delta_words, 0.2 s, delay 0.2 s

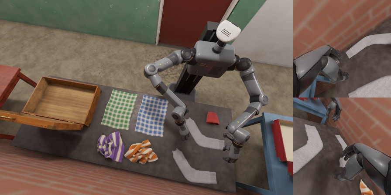R 307 1077 169, 5 100 -5, 46 -7 -89, 55, tips 17 11 124, 27 83 125, 6 83 125, -16 83 121. L 602 1071 13, -1 100 -3, 11 3 99, 40, tips 17 -19 123, 26 -75 124, 6 -75 124, -15 -76 121. Base. Camera 1999, 2 92 39, 100 -3 0

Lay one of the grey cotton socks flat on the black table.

R right 0 open 1t500500500i500500500m500500500r500500500 L right 0 open 1t500500500i500500500m500499501r500500500 B533500500
